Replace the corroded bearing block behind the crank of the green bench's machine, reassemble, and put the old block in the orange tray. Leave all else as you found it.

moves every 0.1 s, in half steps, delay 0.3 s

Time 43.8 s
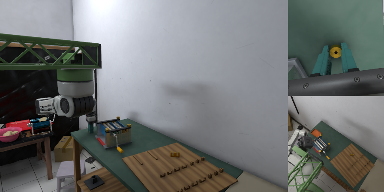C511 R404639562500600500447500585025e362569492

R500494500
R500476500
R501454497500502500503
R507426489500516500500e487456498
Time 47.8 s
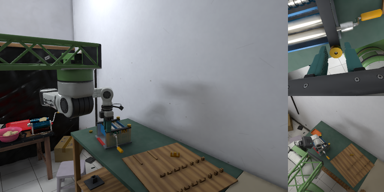C511 R447610505500600499549499413038e365557499

hold
hold
hold
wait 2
R500498500502492499500
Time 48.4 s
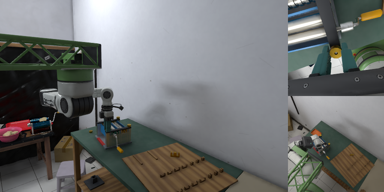C511 R447610505500600499549499413025e365557499

R500498500500456500500
R500498500500414500500
R500498500500394500500e499506498
R500498500500390500500
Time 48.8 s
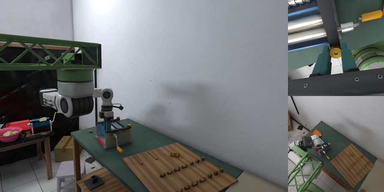C511 R447610505500600499560499420025e365558498

R499498498500390500500
R502498499500390500500
R502498499500390500500e503510501
R502498499500390500500
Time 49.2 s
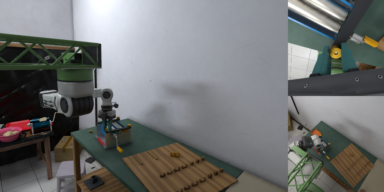C511 R447610505501600500599499486025e365560498

R502498499500390500500e497478503
R502498499500390500500e502470506
R502498499500390500500
R502498499500390500500
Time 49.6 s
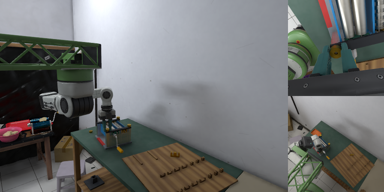C511 R447610505500600501578499562025e365560498

R502498499500390500500e505510502
R502498499499390498500
R503498501499390498500e502510499
R503498501500390500500e502478506
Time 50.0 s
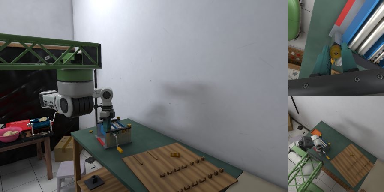C511 R447610505500600501508499600025e365560498

R503498501500390500500e498474505
R503498501500390500500
R503498501500390500500e501504502
R503498501500390500500
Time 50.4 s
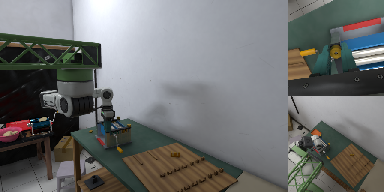C511 R447609505499600500434499575025e365558499

R503498501500390500500
R501498502502390499500e499512498
R501498502502390499500e494478500
R501498502500390500500e499474503
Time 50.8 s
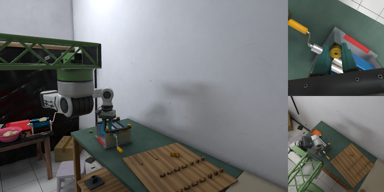C511 R447609505499600500400499504025e366561499

R501498502500390500500
R501498502500390500500e502508499
R500498500500390500500
R500498500500396500510e499506498
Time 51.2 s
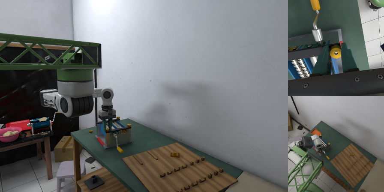C511 R447609505499600500428499430025e365559499

R500498500500434500506
R500498500500476500500
hold
R500498500500500500500
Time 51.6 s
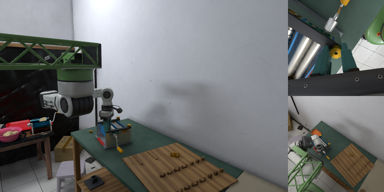C511 R447609505500600499488499401025e365560498

hold
R500498500500508500500
R500498500500544500500
R500500500500582500500
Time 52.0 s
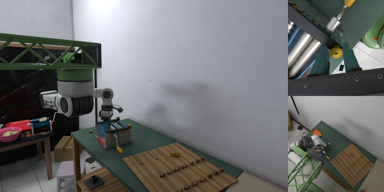C511 R447609505500600499490499401031e365560498

R500500500500602500500e499486503
R500500500500606500500
R499500498500606500500
R500500500500606500500e498488501
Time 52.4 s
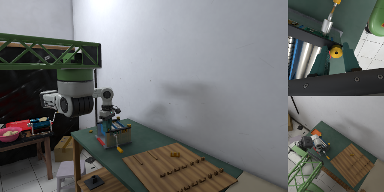C511 R447609505500600500443500418031e365559499

R500498500500608500500
R500498500500608500500
R500500500500606500500e498490501
R500500500500606500500
